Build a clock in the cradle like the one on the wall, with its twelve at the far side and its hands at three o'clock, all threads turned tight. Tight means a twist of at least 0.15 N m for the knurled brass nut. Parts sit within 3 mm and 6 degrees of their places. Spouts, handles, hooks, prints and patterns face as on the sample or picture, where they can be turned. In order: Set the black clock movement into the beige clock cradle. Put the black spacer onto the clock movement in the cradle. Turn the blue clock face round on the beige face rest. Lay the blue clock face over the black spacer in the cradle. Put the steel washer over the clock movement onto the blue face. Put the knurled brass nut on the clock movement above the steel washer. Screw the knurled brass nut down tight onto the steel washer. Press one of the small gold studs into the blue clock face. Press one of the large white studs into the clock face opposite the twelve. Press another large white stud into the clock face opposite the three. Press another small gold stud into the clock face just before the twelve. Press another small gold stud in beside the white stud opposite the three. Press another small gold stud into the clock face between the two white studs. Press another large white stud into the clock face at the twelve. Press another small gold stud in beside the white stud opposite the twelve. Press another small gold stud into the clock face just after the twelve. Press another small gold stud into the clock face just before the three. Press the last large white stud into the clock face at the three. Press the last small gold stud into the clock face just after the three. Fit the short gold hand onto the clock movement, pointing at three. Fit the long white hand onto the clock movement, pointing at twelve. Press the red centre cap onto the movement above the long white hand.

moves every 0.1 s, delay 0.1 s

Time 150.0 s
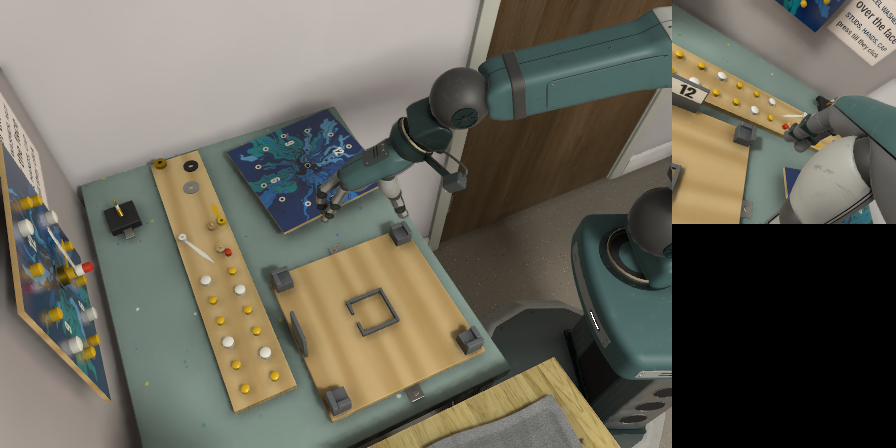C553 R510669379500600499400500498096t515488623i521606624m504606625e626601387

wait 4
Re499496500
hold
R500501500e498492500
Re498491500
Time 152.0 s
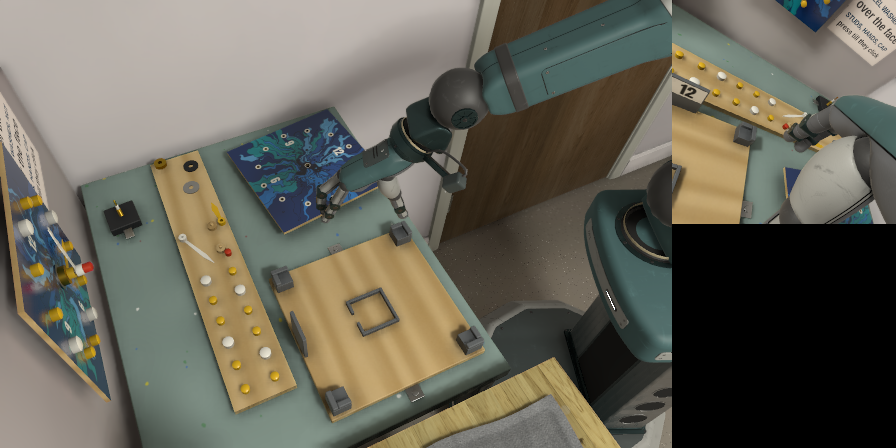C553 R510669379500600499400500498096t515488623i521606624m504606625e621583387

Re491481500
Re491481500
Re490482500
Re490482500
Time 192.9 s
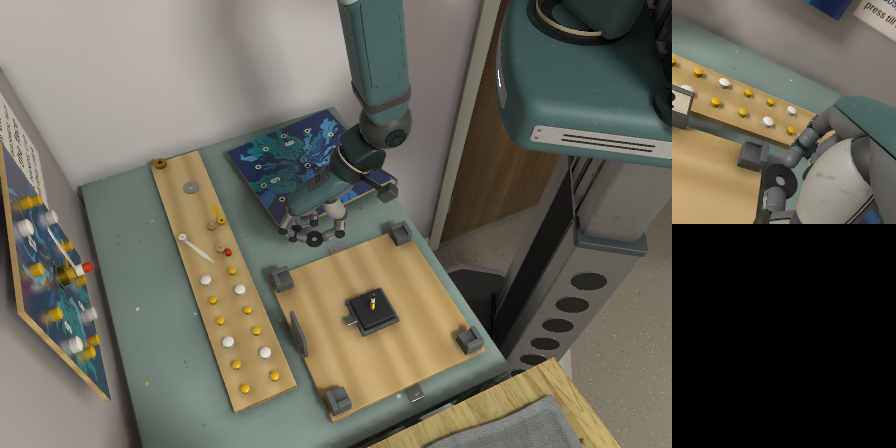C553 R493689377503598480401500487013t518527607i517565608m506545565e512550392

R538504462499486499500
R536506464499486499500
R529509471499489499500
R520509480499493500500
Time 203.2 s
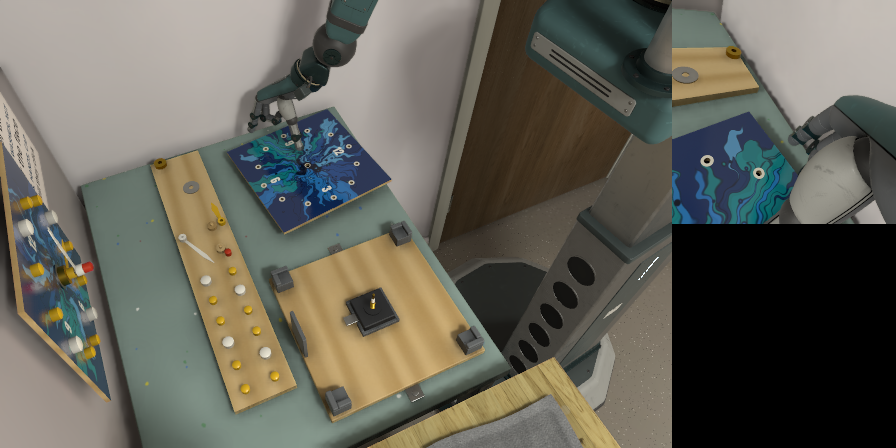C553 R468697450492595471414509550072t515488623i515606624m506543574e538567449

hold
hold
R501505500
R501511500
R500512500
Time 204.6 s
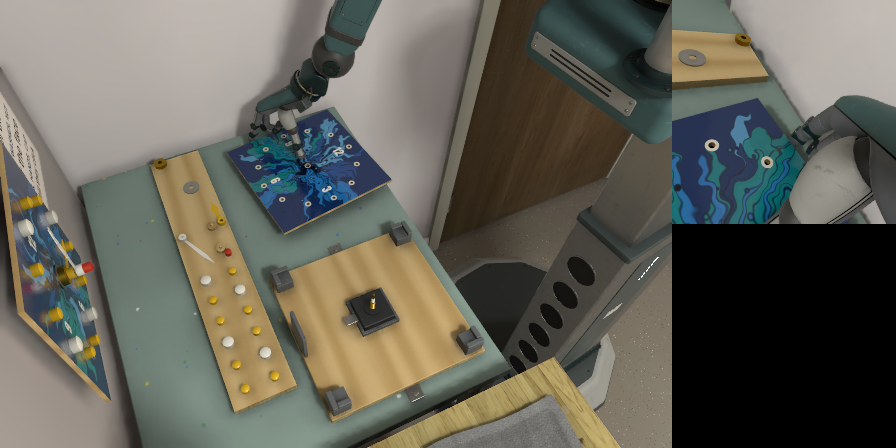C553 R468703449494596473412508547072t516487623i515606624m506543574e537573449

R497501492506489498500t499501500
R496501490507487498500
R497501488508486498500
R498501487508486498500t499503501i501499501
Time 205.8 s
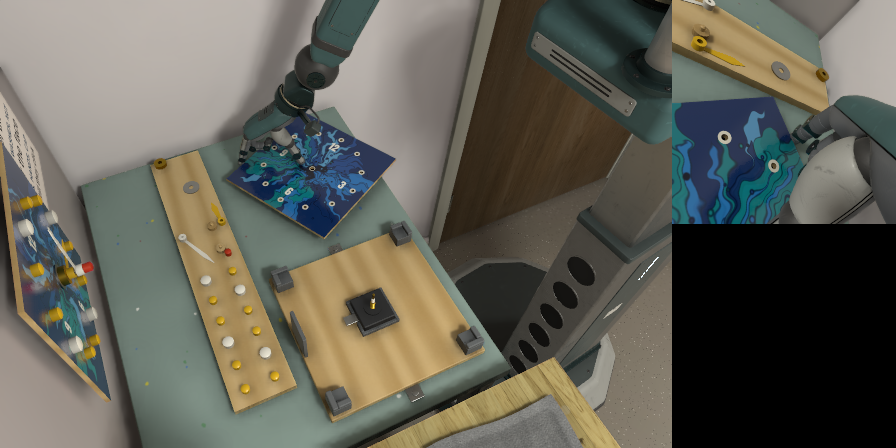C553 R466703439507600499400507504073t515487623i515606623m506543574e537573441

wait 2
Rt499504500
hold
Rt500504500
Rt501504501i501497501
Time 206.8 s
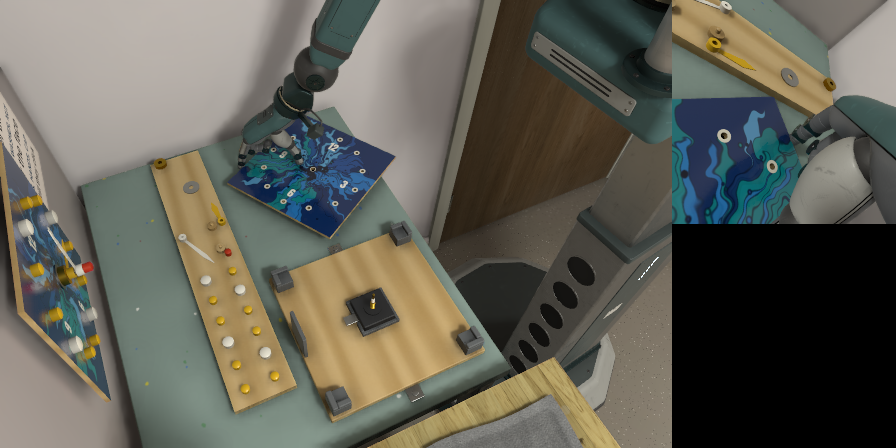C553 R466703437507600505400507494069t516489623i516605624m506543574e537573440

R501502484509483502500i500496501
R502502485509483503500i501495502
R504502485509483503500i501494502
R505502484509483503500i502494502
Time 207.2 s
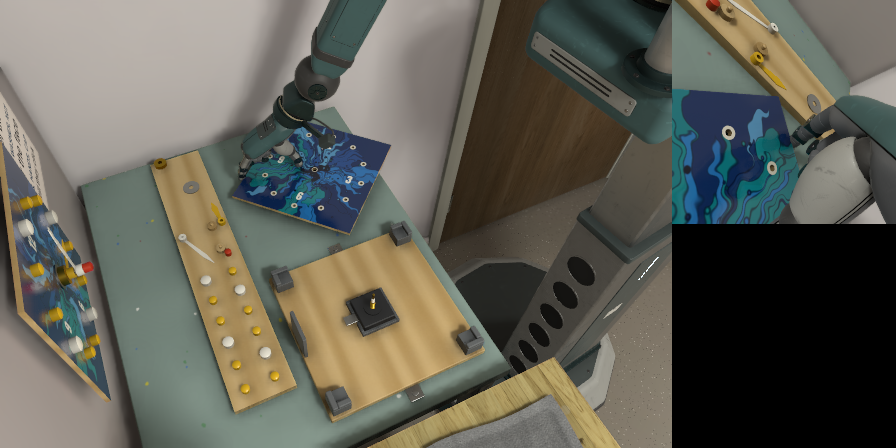C553 R466703432501598519405507471069t516489623i515602624m506543574e537573436

R506502485509484504500t499503500i502494501
R506502485509484505500i501494501
R507503485509484505500i501496501
R508503486509484506500i501496501
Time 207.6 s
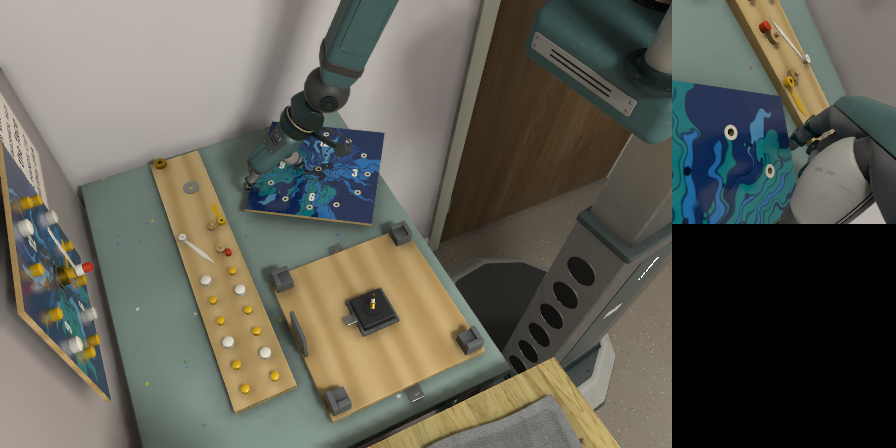C553 R468703427490595531414507450065t515490622i515598625m506543574e537572432

R509503486509485507500
R509503487509485507500i502496501
R509503488509485508500i502496501
R510503488509486509500t502502501
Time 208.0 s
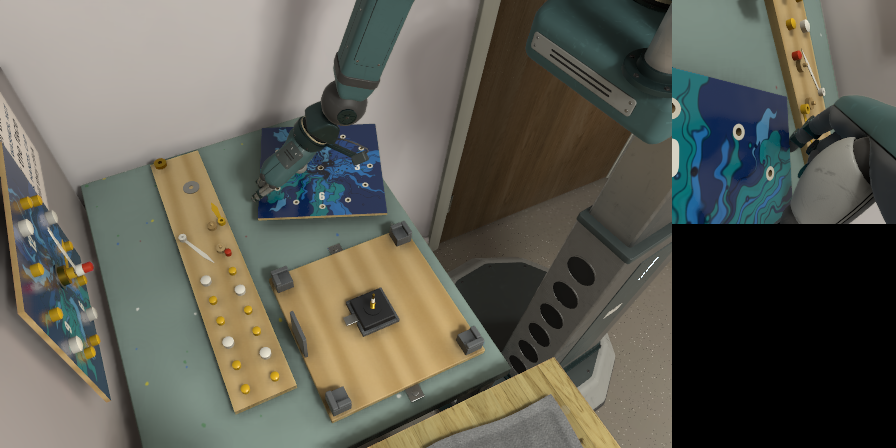C553 R471703423473588539426507433064t514491622i515596626m506543574e538572429

R510503489509487510500
R510503490509487511500i501497501
R507502493506492507500
R502499497500500500500t503501500
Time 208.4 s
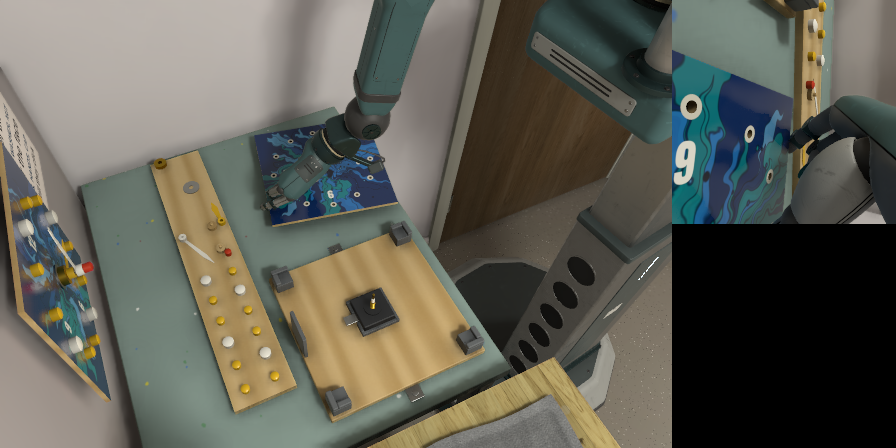C553 R474703419453577543439507421062t514491623i516594626m506543574e538574425

R499494500496505495500i501499500
R497488502495506494500t503500500
R495486506491511494500t500497500i500506499
R492488513484521491500t499496500i499511498
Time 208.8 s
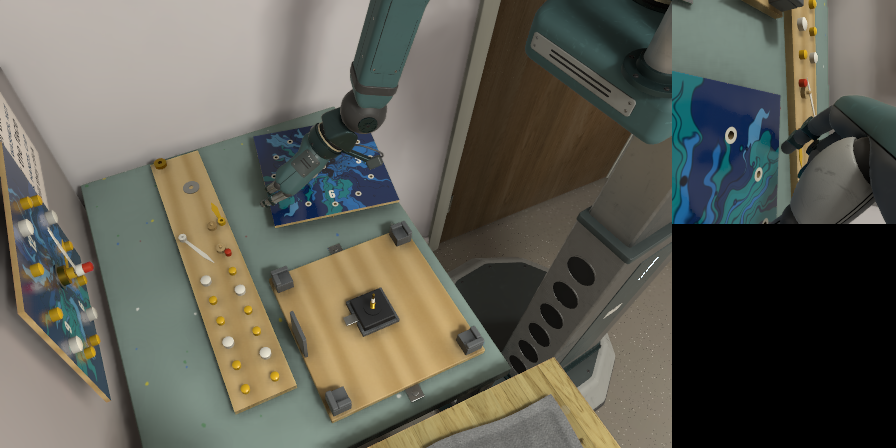C553 R473700419461582542434506425061t517492623i517593627m506543574e538570425

R489491519478529489500t498496500i499511498
R488494525476535489500
R491496529475537491500i499502499
R495498531475539494500
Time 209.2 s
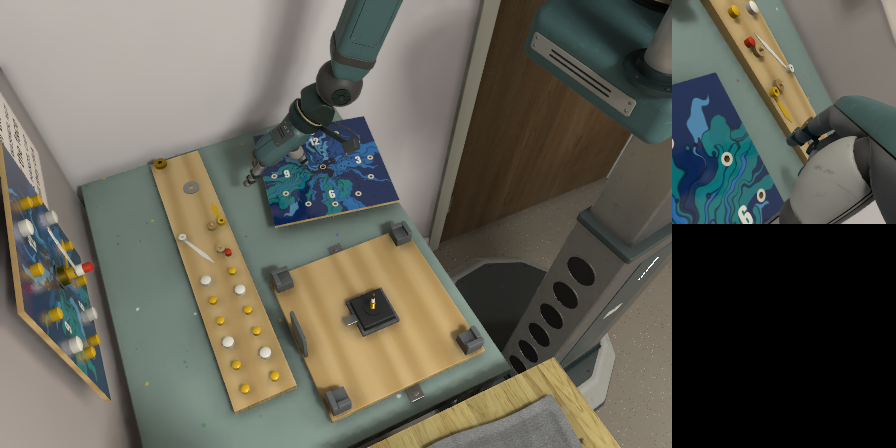C553 R470697428491597523408500461071t515487623i516604624m506543574e538566432

R499499532476539497500
R503500534476539500500
R507501534476539504500
R511502532476539506500
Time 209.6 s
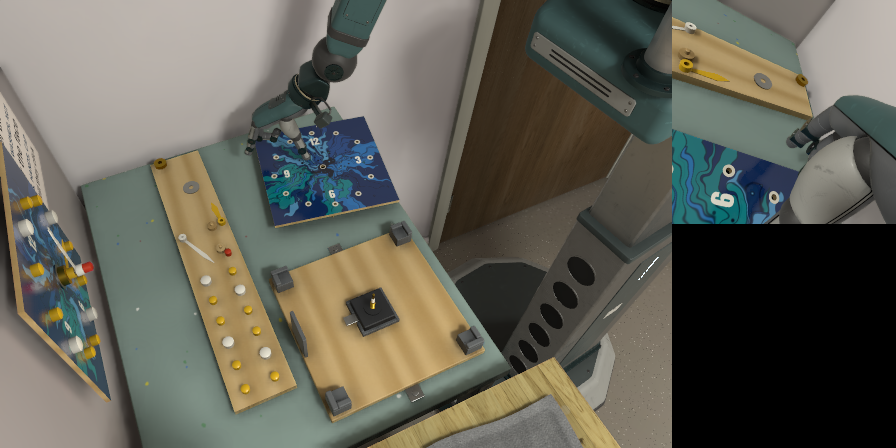C553 R470697440498599488402500519070t515487623i515602625m506543574e538566441

R513503528477535507500
R513503523480530507500
R509503515486520506500
R504502507494509503500
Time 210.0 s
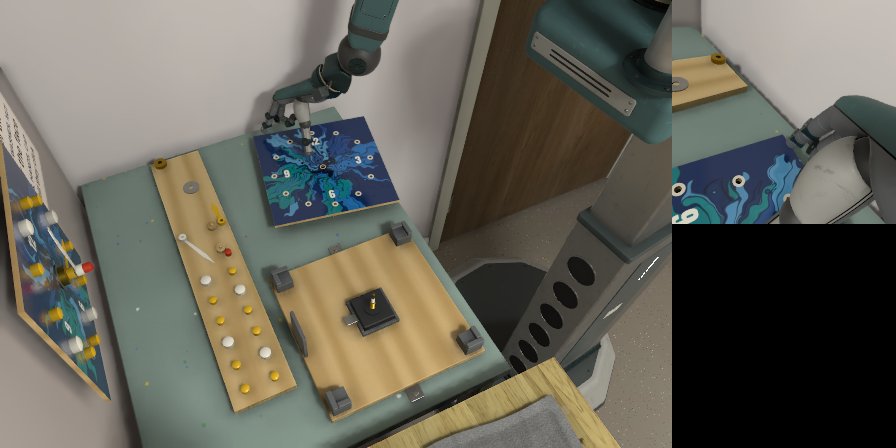C553 R474698450477590463422506563070t515487623i515602625m506543574e538567449

hold
R501500501
R501500501500500500500
hold
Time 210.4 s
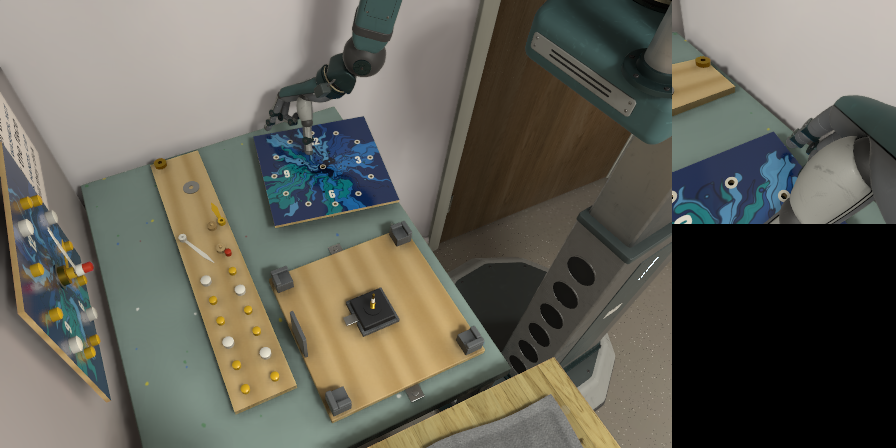C553 R474698450474589462425506566070t515487623i515602625m506543574e538568450

hold
R508501504498504502500
R515503508495508505500
R516506509495508505500
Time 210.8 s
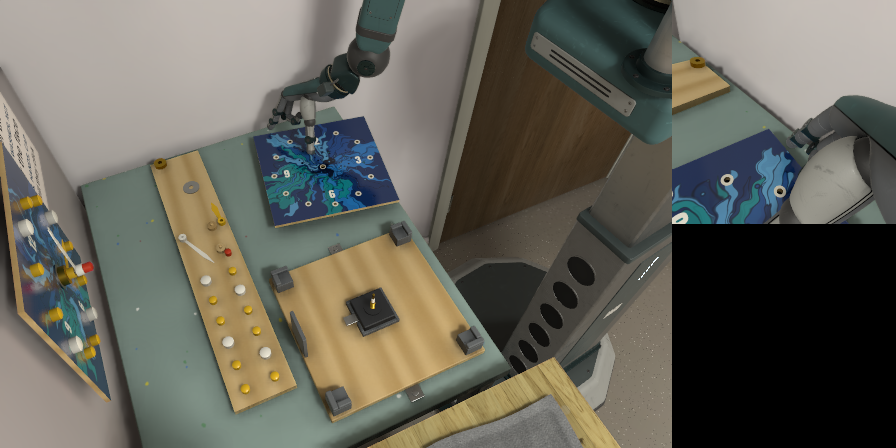C553 R476699452470587461427506569070t515487623i515602625m506543574e539568451

R514508507496506504500
R507509503498503501500
R501509500501499499500
R498508498504495496500
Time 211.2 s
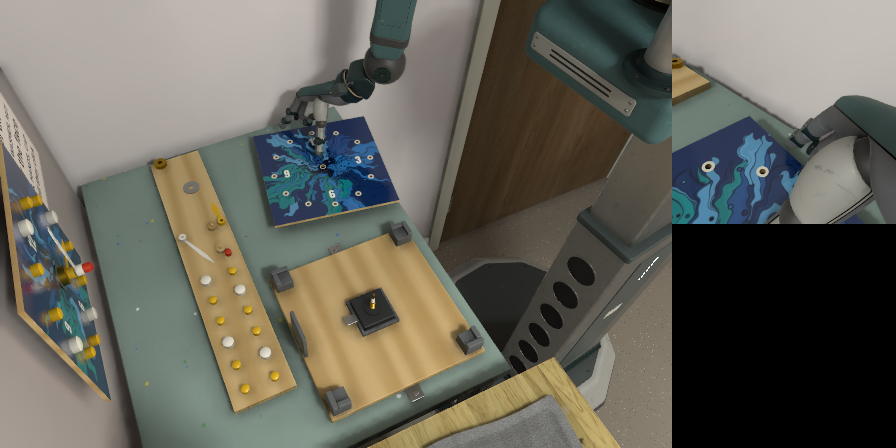C553 R481702454464584459432507573070t515487623i515602625m506543574e538571453

R495504497506492494500
R492501495507490493500
R489501494508488493500t499502501
R488500493508487494500i501504499
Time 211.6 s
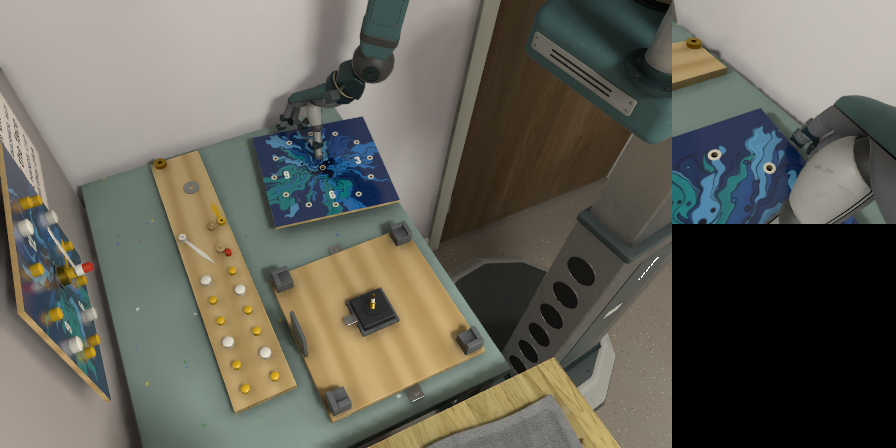C553 R479704452477590463424507565072t516486622i515603625m506543574e538571452

R488500492508487495500
R488500492508486495500t498505502i501504499
R487500491508486495500
R488500490508486496500t498506502
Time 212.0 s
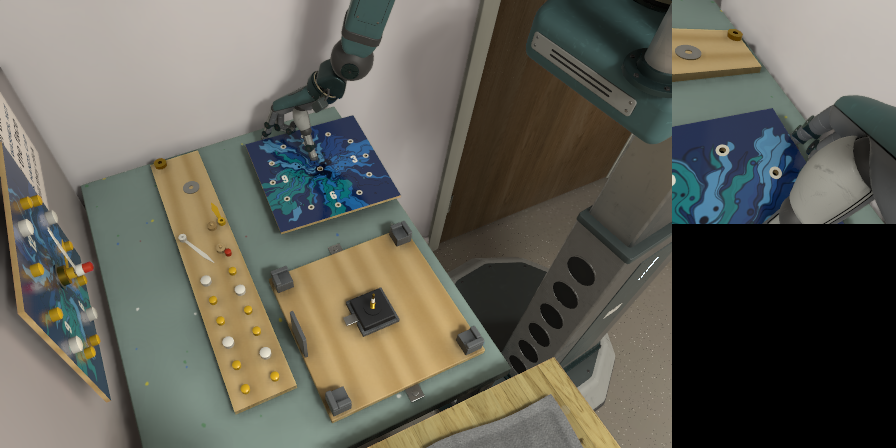C553 R474704449492595471413507549075t516486622i515608623m506543574e538571449

R489500489508485497500i501499500
R490501489508485498500i501498501
R490501488508485498500t498505501
R491501488508486498500i501497501
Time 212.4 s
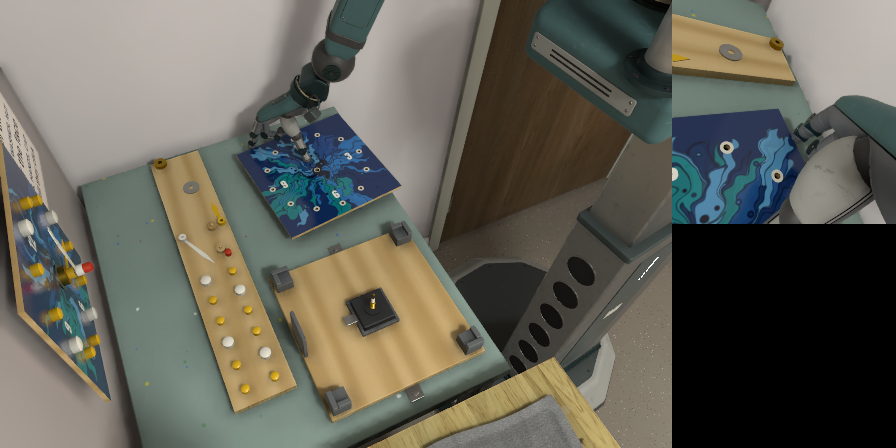C553 R470703444502598482405507530075t516486623i515609622m506543574e537572446

R492501489507487499500i501496502
R496501492504492500500
Ri501497501
R500501499i501496501
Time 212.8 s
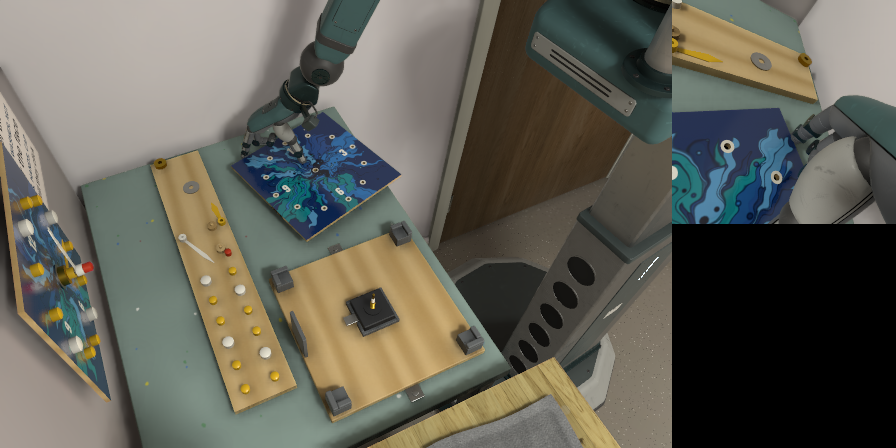C553 R467703441506599491402507516072t514488623i515607623m506543574e537573443

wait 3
Rt500504501
Ri501497501
hold
Ri501495501
R500501500500499501500t500504501i500494502
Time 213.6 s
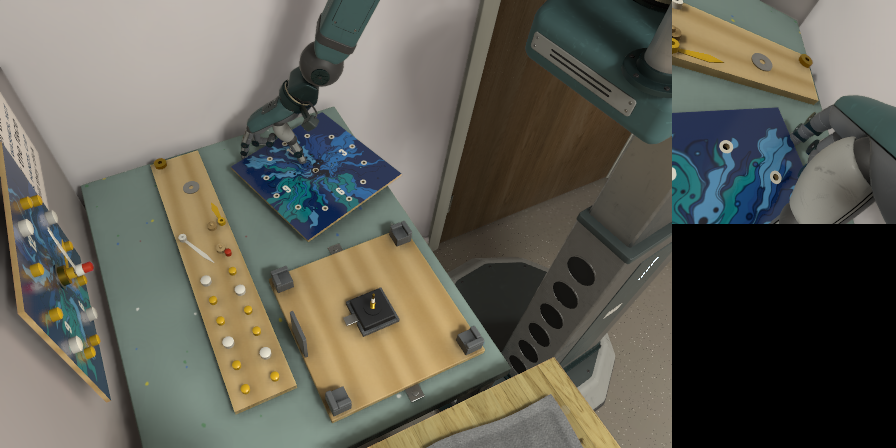C553 R467703441506599491402507516072t515488623i516606623m506543574e537573443

R499501496503495500500i500492502
R497501492506489500500t500505501i500491503
R497501489507486500500i501491502
R497501488507486501500t501504500i501493502
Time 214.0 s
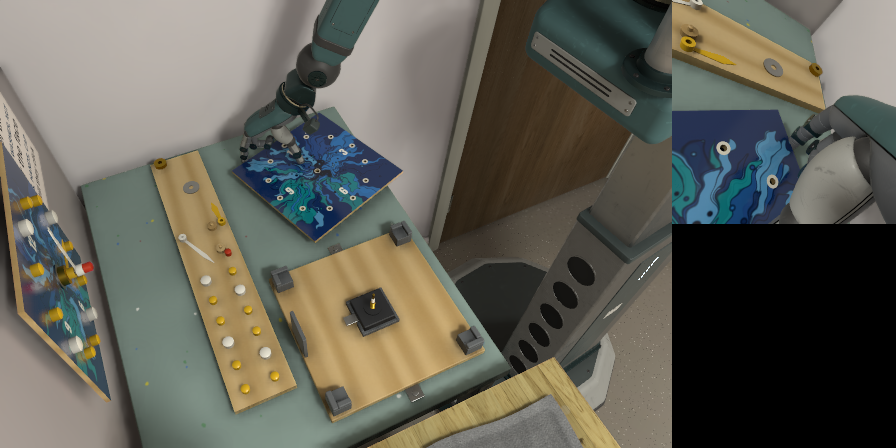C553 R466703439507600497400507506068t515489623i515600625m506543574e537573442

R498502488507486501500i501494501
R499502488508486501500i501495501
R500502487508485502500t499503501
R500502486508486502500
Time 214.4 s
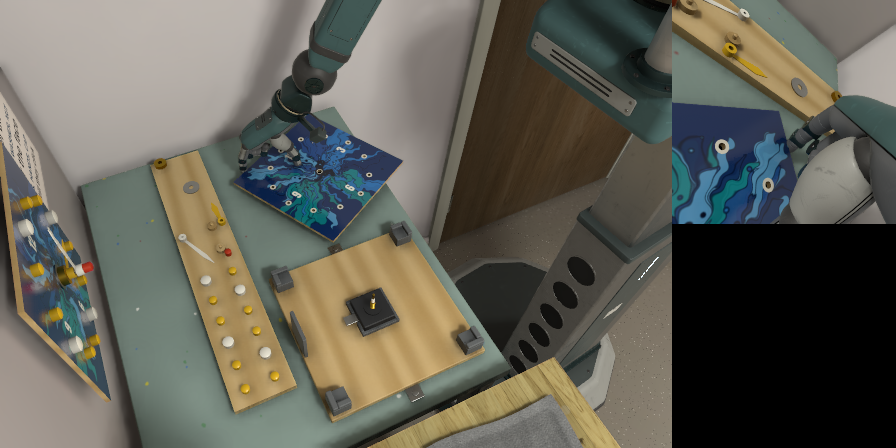C553 R465703435505599510401507485064t517490623i515595626m506543574e537573438

R501503487507486502500
R502503487508486503500
R503503487508486503500t499503500
R503503488507487504500
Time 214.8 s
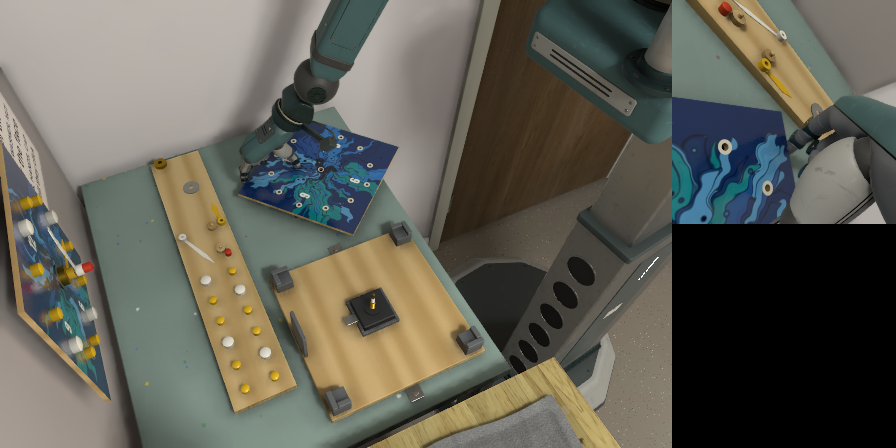C553 R466703430499598522406507466064t516489623i515594626m506543574e537573435

R502503491504492503500t499503500
Rt500504501
hold
hold
Rt501503500
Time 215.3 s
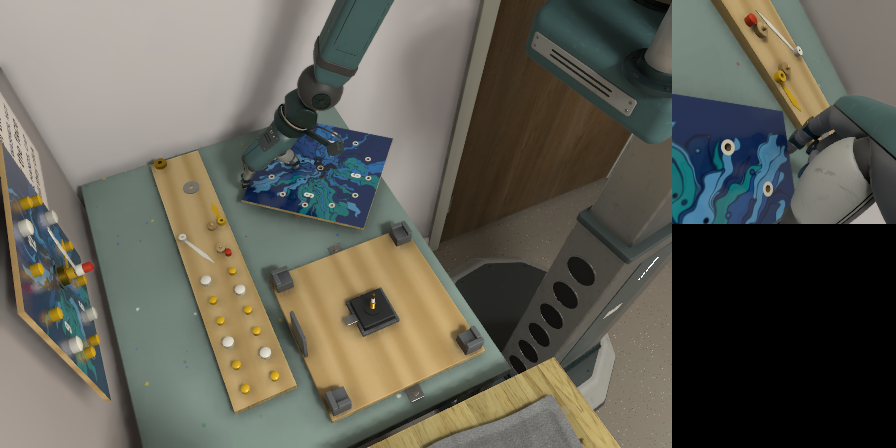C553 R466703428495596527410507457064t514490623i515594626m506543574e537573433

Ri501499500
hold
Rt502502501
Ri501499501
hold
R502502498
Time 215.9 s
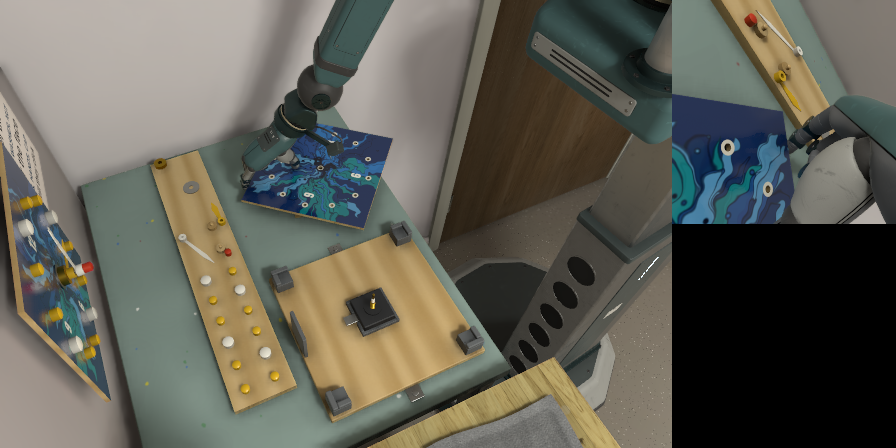C553 R466703428495596527410507457064t514489623i516594626m506543574e537573433

Rt503503500
Ri501499500
Rt504502500
Ri501500500
